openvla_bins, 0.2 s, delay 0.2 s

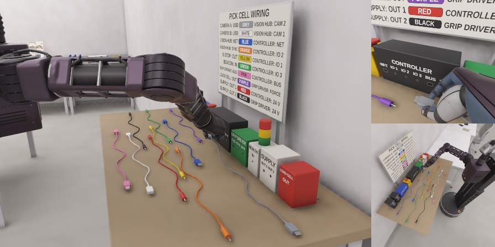R 86 43 1051, -15 60 78, 96 -11 27, 5, tips 13 27 105, 13 52 105, 6 38 53, -8 36 47, -18 35 43. Base. Camera 417, -2 -95 -30

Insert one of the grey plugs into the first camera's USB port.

128 128 128 128 128 128 0 128 128 128 128 128 128 128 128 128 128 128 128 128 128 128 130 135 127
